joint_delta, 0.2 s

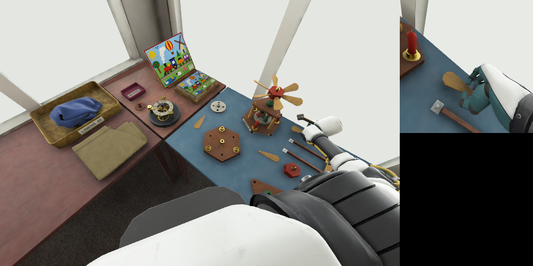R joints -12 55 65 29 -37 53, 305 -714 34, 0 -1 -100, 59 -81 1, 8, tips 18 29 107, 18 62 109, 6 44 66, -9 40 59, -21 39 53. Torso joints 442. Base. Camera 57 -30 732, 52 -18 -83, -32 -95 0

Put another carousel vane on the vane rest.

R491508509507498507492t500506497i501493497m500500498r500500499l500501499 B500500500
